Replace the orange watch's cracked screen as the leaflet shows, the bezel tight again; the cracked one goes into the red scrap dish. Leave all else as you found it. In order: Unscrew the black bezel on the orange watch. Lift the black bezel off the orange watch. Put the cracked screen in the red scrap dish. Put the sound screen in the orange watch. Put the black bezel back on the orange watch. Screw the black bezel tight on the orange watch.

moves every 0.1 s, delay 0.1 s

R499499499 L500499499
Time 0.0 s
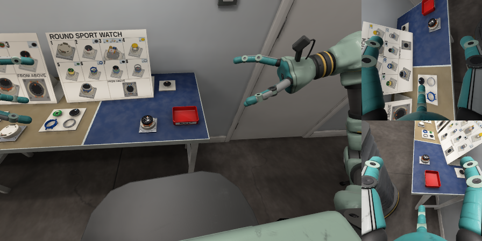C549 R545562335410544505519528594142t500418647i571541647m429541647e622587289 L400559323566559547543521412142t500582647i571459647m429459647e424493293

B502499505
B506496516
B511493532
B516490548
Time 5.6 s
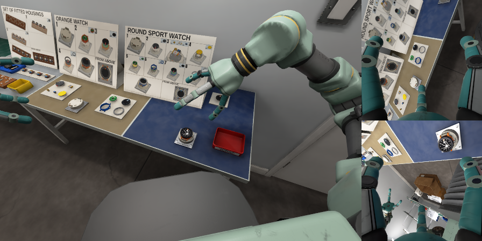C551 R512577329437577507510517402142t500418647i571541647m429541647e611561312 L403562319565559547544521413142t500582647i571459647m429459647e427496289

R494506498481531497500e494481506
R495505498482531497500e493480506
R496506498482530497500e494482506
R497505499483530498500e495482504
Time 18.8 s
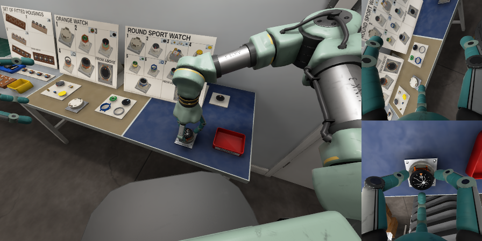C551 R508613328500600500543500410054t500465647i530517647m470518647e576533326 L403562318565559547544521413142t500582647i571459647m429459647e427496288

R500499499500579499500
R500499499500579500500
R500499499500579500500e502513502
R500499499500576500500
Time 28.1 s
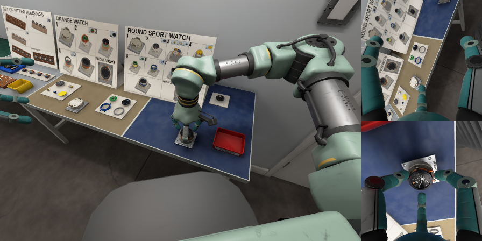C551 R508613328500600500409500459054t500465647i530518647m469518646e577544328 L403562318565559547544521413142t500582647i571459647m429459647e427496288

Rt500504500i497497500m503498500
Rt500505500i496497500m504498500
Rt500505500i496497500m504498500
Rt500505500i496498500m504498500
Rt500499500i496498500m504498500
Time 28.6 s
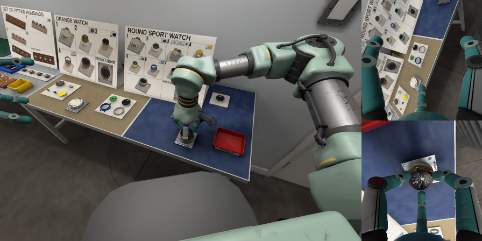C551 R508613328500600500409500459045t500469647i526515647m473515646e578544328 L403562318565559547544521413142t500582647i571459647m429459647e427496288

Rt500499500i496498500m504498500
Rt500502500i499499500m501499500
Rt500508498i493496497m507496497
hold
Rt500508498i492496497
R501500499500498500500i494497498
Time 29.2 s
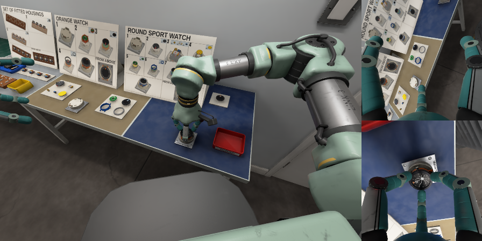C551 R508613328500600500409500459036t500472646i522513645m478513645e578543328 L403562318565559547544521413142t500582647i571459647m429459647e427496289

R501501499500486500500i495497499m505497499
R501501499500471500500t500504499i494496498m506497498
R501501499500453500500t500504498i493495497m508496497
R501502499500438500500t500505498i492495496m509496497
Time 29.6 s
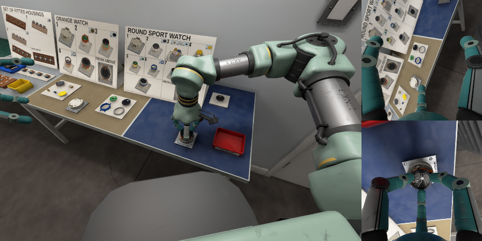C551 R508613328500600500417500444034t500475645i521513646m478512645e577542328 L403562319565559547544521413142t500582647i571459647m429459647e427496289

R501501499500429500500t500506498i490494496m510495496
R501501499500424500500t500507498m511494496
R501501499500422500500t500508497i488493495m512494495
R501502500500421500500t500509497i487492494m513493495
